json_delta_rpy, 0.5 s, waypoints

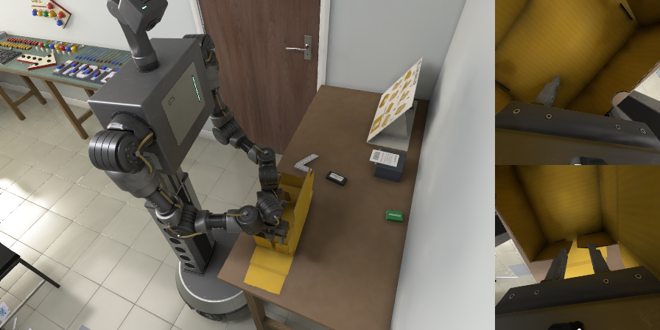R 407 -114 865, 2 0 -100, 100 -8 2, 40. L 352 36 798, 7 -24 -97, -91 -41 4, 63. Base. Camera 619 -680 1944, -29 62 -73, 95 30 -13

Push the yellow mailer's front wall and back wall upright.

{"right": {"position": {"x": -2.4, "y": 0.3, "z": -14.8}, "rotation": {"roll": 0.1, "pitch": 0.9, "yaw": 0.0}, "grip": 0.39}, "left": {"position": {"x": -1.6, "y": 0.4, "z": 32.9}, "rotation": {"roll": -0.7, "pitch": -1.6, "yaw": 1.0}}, "base": {"forward": -0.1, "left": 0.0, "turn_left": 0.0}}
